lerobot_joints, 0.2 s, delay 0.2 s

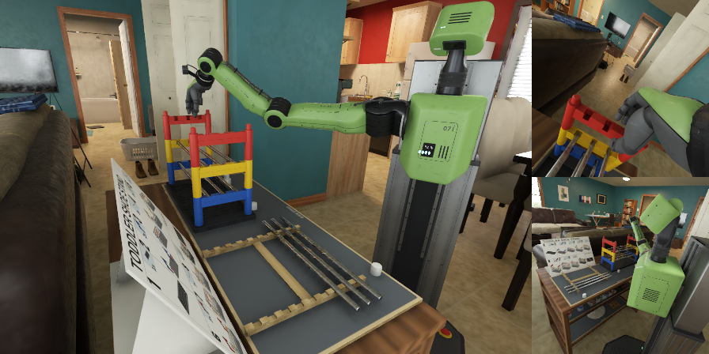R joints 59 78 55 -104 53, 258 -812 304, 2 -15 -99, -47 -88 12, 34, tips 15 22 124, 24 71 125, 6 72 125, -10 40 66. Torso joints 544. Base. Camera 1028 0 441, -80 -50 -34, -53 84 3
{"j1.pos": 59.3, "j2.pos": 78.0, "j3.pos": 55.1, "j4.pos": -103.6, "j5.pos": 52.7, "grip.pos": 35, "thumb_x.pos": 15.0, "thumb_y.pos": 22.5, "thumb_z.pos": 124.0, "index_x.pos": 23.5, "index_y.pos": 71.5, "index_z.pos": 125.5, "middle_x.pos": 6.4, "middle_y.pos": 71.6, "middle_z.pos": 125.5, "ring_x.pos": -10.0, "ring_y.pos": 40.2, "ring_z.pos": 66.3, "t1.pos": 544.4, "forward.pos": 0.0, "left.pos": 0.0, "turn_left.pos": 0.0}

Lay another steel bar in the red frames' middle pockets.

{"j1.pos": 59.0, "j2.pos": 77.8, "j3.pos": 54.3, "j4.pos": -103.1, "j5.pos": 53.1, "grip.pos": 36, "thumb_x.pos": 15.2, "thumb_y.pos": 22.4, "thumb_z.pos": 124.0, "index_x.pos": 23.6, "index_y.pos": 72.1, "index_z.pos": 125.4, "middle_x.pos": 6.1, "middle_y.pos": 71.7, "middle_z.pos": 125.4, "ring_x.pos": -10.0, "ring_y.pos": 40.2, "ring_z.pos": 66.4, "t1.pos": 589.4, "forward.pos": 0.0, "left.pos": 0.0, "turn_left.pos": 0.0}
